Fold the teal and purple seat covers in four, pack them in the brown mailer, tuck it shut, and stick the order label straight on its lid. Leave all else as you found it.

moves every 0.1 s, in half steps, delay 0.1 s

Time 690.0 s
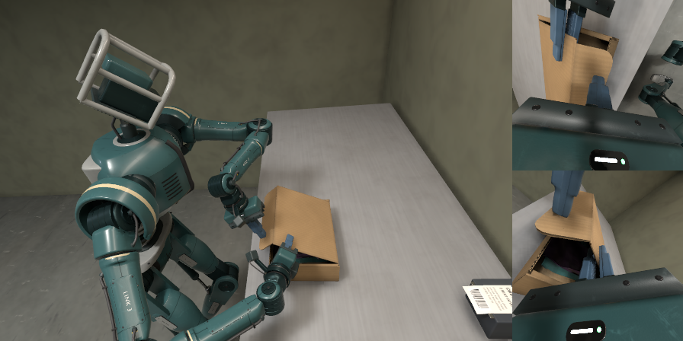C534 R505674416528510596542409498008e424665328 L487677421542591497410542506000e490625493

L541516499
R493496503 L522508501502500499500
L510506502
hold
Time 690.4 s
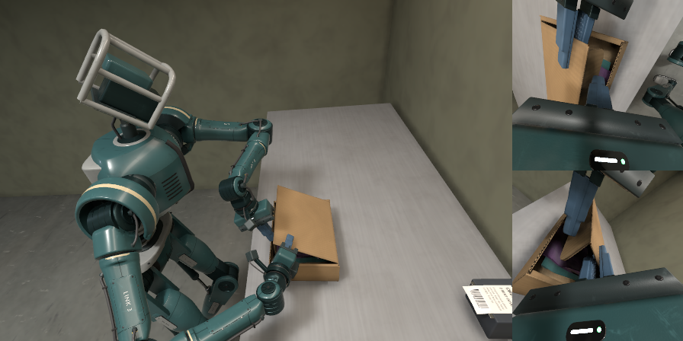C534 R505674416528510596542409497008e424665328 L493679421542591497410542507000e490626495

hold
R491502504503496497500 L505512502
R488508503503496492500e486520513 L506520504500502500500
R486510504502496490500e483526516 L506522504500504500500
R486512504501496488500e483526516 L505520506
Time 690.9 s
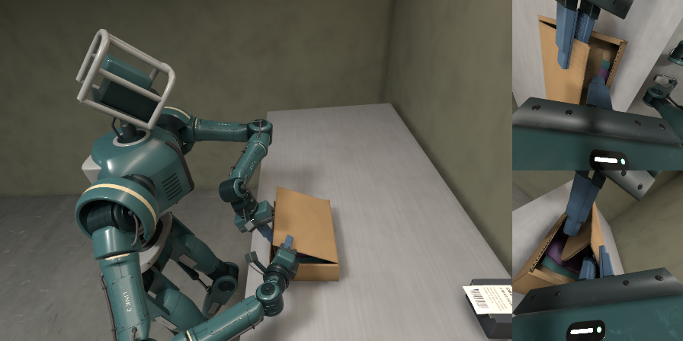C534 R505676416528509596538408498008e423667329 L493681421542591496410542507000e490627495

R488512503501496488500e484524518 L504518505499502498500
R488514503501496488500e485522520 L502516505
R488514503501496488500e485522520 L500514504
R489516500501496488500e485522520 L499512503
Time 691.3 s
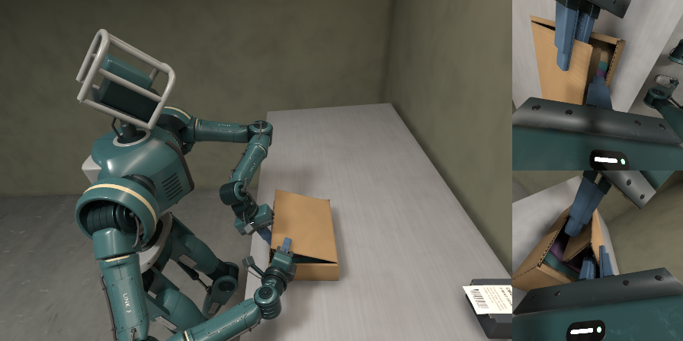C534 R504678417529507596530405498008e420672333 L492684422542591495410542509000e490629496

R489518500501498488500e485522520 L497510503
R491518500500498489500e487520519 L497506503
R492514501 L501500502501500497500
R494510501
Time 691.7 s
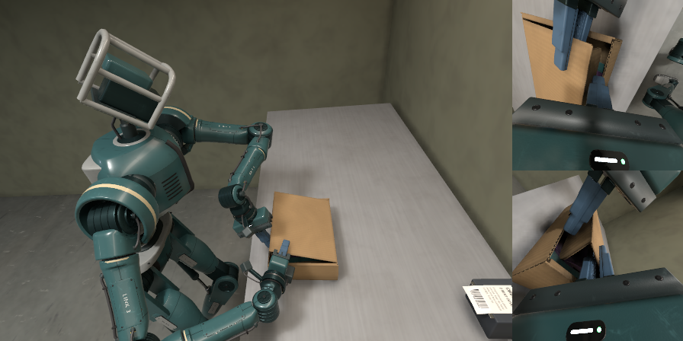C534 R503681417529504596522402498008e417676337 L491687422541591495410542509000e489631496

L504494500
hold
hold
L500474500
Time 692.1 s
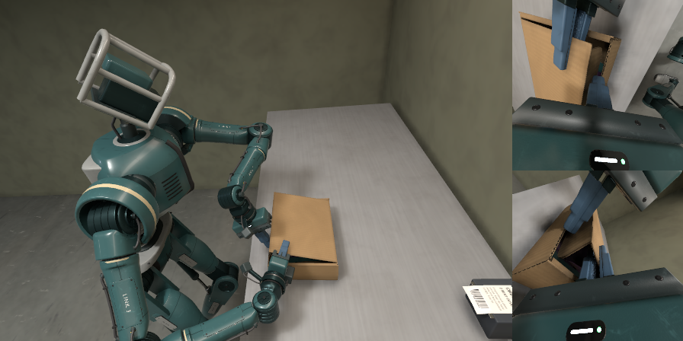C534 R503681417529504596521402498008e417676337 L490688422542591496410542509000e489631496

L496454502499500498500
L499442507500500504500
R494508501 L505440515500500511500
L515450528503500521500
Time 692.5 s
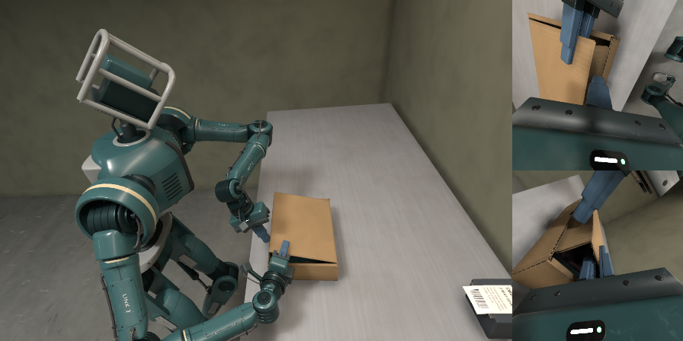C534 R503681417529504595521402498008e416676337 L489681423540592496409540509000e490628496

L522464538502500530500
L529480540504500533500
L533494533504502533500
L534510526503502531500
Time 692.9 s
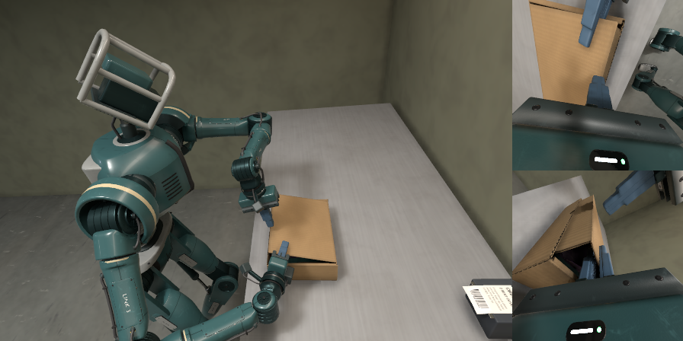C534 R502682417528505596521402499008e416676337 L493673430520598498403520510000e490625506

L533522520503500525500
L523530512502500514500
L509530505501500506500
L501520502
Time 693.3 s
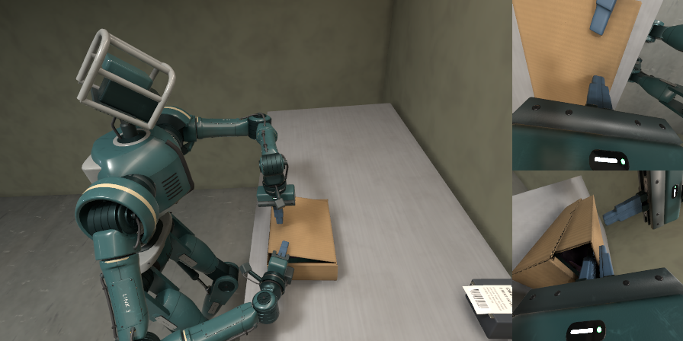C534 R502682417528505596521402499008e416676337 L500676435502600499401502511000e489628509

hold
hold
hold
L502502499
L502504499
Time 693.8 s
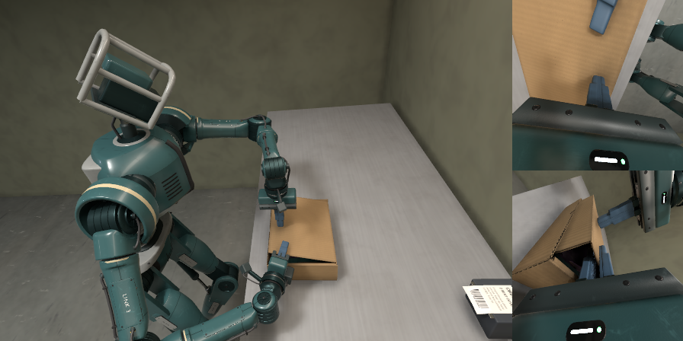C534 R502682417528505596521402499008e416676337 L500679435501600499401501511000e489629509

L500506500
L500508500
L500510500
hold
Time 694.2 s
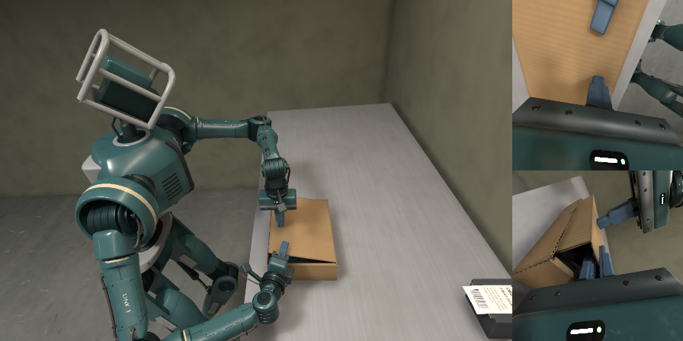C534 R502682417528505596521402499008e416676337 L500680435501600499401501511000e489630509

hold
hold
R500498500503500501514 L500506500
L500508500
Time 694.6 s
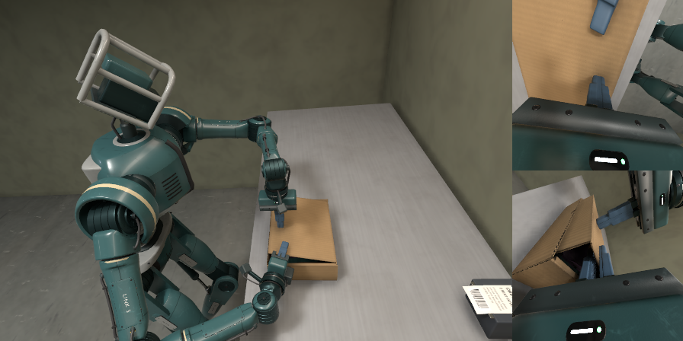C534 R502682417528505596520402499008e416676337 L500680435501600499401501511000e489630509

hold
hold
R500498489
R498494470e487504501 L502506499
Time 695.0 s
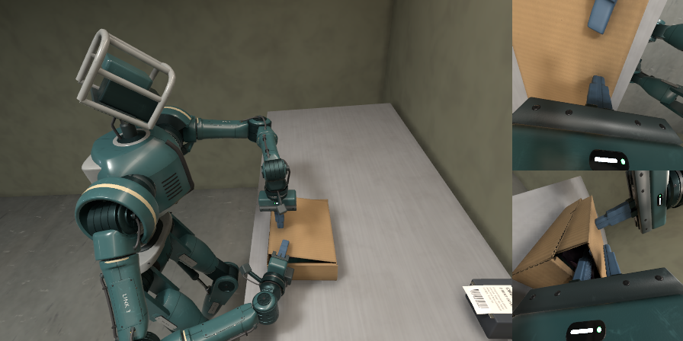C534 R502682417528504596521402498022e416677337 L500681435501600499401501511000e489630509

R496494452e480504500
R493496442e478504501 L500506500
R494498434e479500498
R493500435e482498495 L499508503
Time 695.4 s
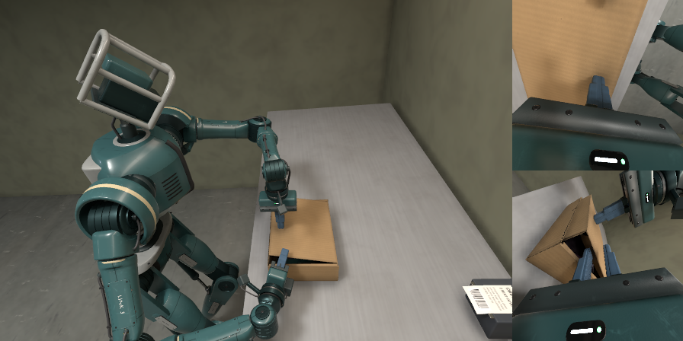C534 R501681406528504596521402498022e412677337 L500681435501600499401501511000e489630509

R493502437e485502500
R494500439e489500500
R495502454 L500502500
R497500479 L500506500
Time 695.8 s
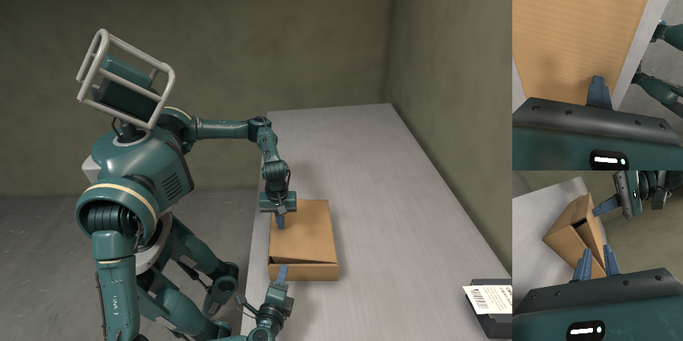C534 R499681392528504596521402498022e409677336 L500682435501600499401501511000e489631509

hold
L500504500
L502504499
R519496494496506502518 L500506500
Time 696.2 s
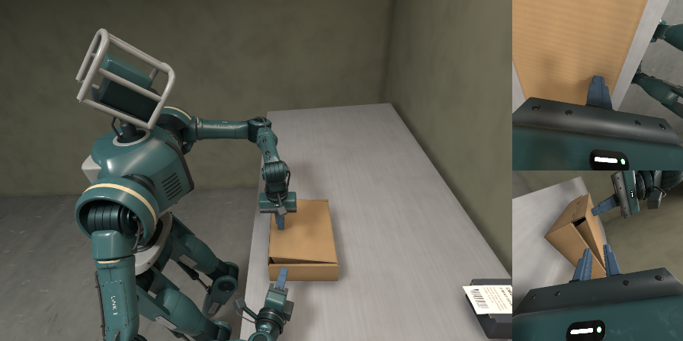C534 R499681391528504596521402498022e408676336 L500683435501600499401501511000e489631509

R552488483492518506500 L500508500
R582480472487530510500 L498510501
R604474464483540512500e540476477 L498512501
R618470460482544513500e552466474 L497512499
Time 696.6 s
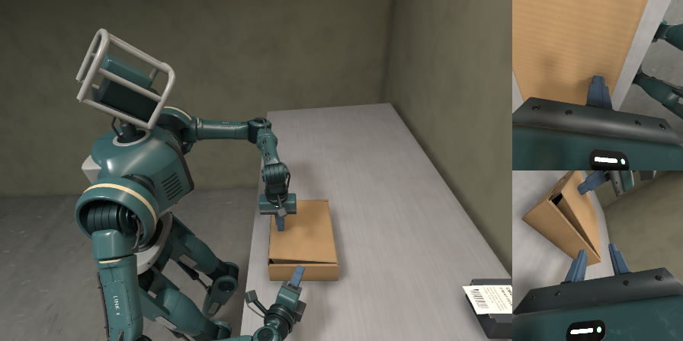C534 R512678387543513590526403501040e413675334 L500684435501600499401501511000e489632509

R625468456480548514500e562458476 L497514499
R628472457480550514500e571454481 L497512499
R628478462480550514500e580454492 L498512501
R631480465480552514500e592458509 L498512501
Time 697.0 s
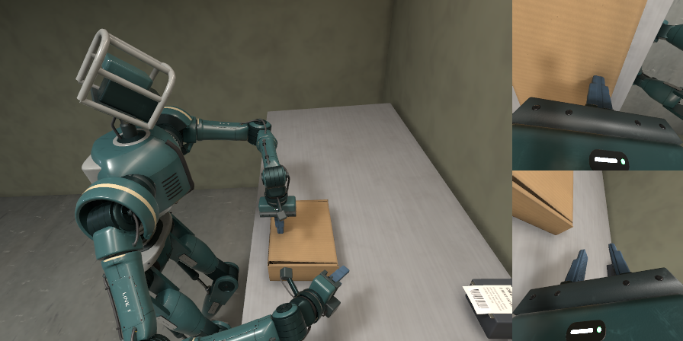C534 R540672378568531567537407505040e426666330 L499687435501600499401501511000e488633509

R630484472481552515500e600466531 L498510501
R629484474479552516500e608470554 L498510501
R629484474478552514500 L500510500
R621486476480550514500 L500510500
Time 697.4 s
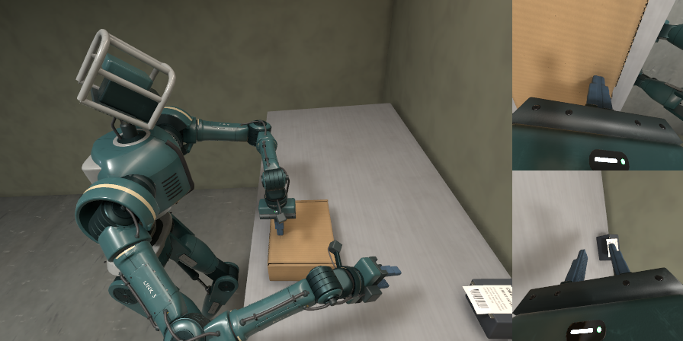C534 R568668372582547532549413502040e448659336 L499689435501600499401501511000e488634509

R608488477482546513500 L500508500
R586490481483538512500 L500508500
R562494487486528508500
R537498494492518506500 L500508500
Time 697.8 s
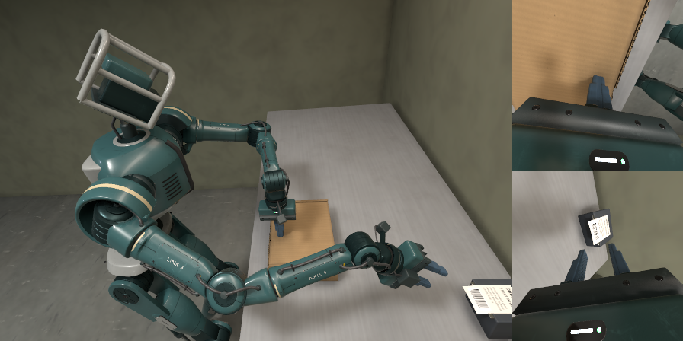C534 R590666368583556500556417497040e469648355 L499690435501600499401501511000e488635509

R514502498
R504502500
hold
hold
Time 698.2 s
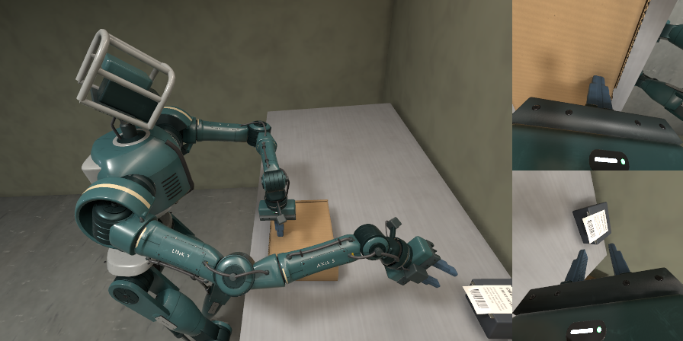C534 R593665367582557494557418496040e474642362 L499690435501600499401501511000e488635509

L500486500
R500502500 L503462501500502500500
L519440507500506500500
L533434516500512500500
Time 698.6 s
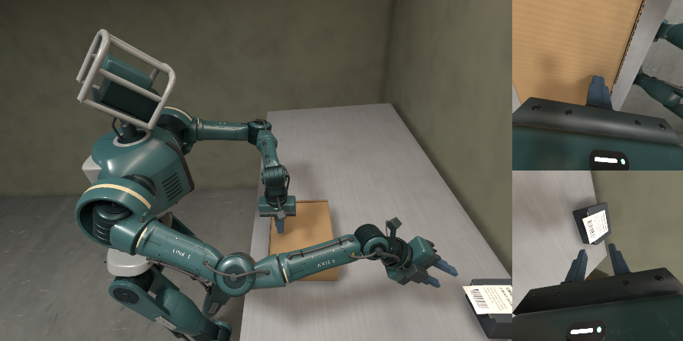C534 R593666367582558494557418496040e474642362 L500684435501600499401501512000e488633509

L552436522503520501500
L565442527503526501500
L568448528501526502500
L563450528501524502500
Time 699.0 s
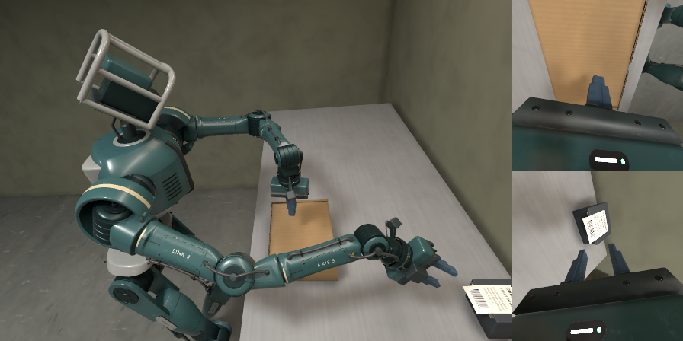C534 R593666367582558494557418496040e474642362 L512671440500600500404500528000e489626511

L552458522502520499500
L541470517502514499500
L524484509500508500500
hold
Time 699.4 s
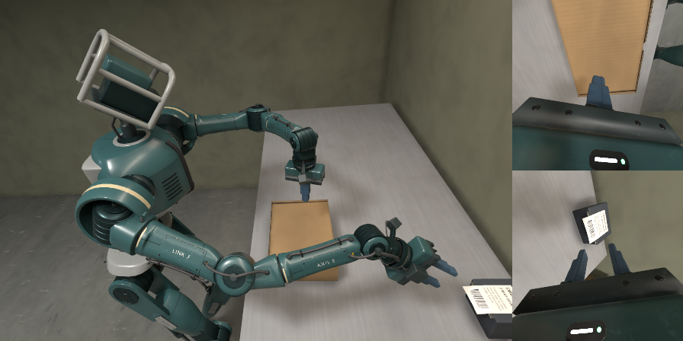C534 R593666367582558494557418496040e474642362 L522663445500600500408500540000e490620511

L500500500
hold
hold
R498500496 B500499501
R496500491500502500500 B500499503
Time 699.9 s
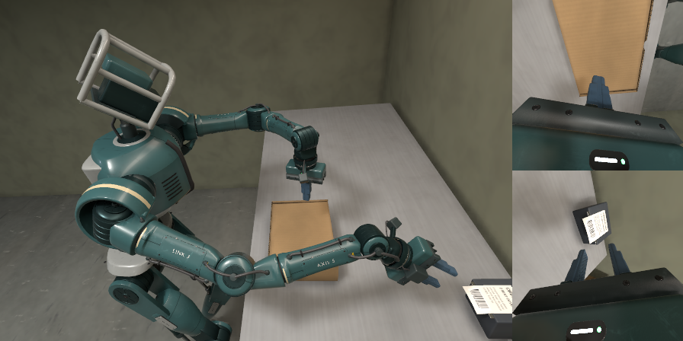C534 R593666367582558494557418496040e474643361 L522663445500600500409500541000e490620511

R491500484500504500500 B501499506
R488500479500504500500 B501498509
R487502475500504500500 B502498511
R482502471500504500500 B502497513
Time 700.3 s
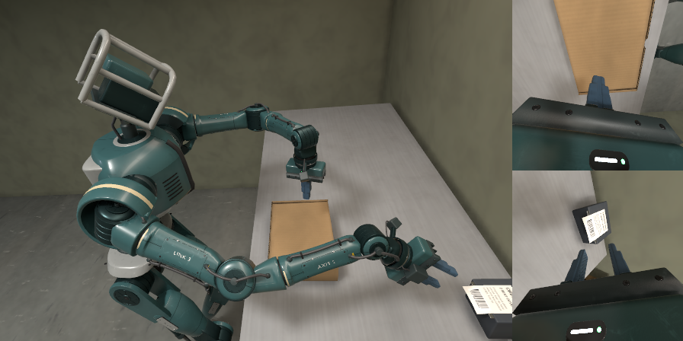C534 R593666367582558494557418496040e474644360 L523663447500600500408500539000e489620512

R480500465500506500500 B502497515
R478500462500508500500 B502496517
R476498458500508500500 B502496518
R473500455500508500500 B502496519
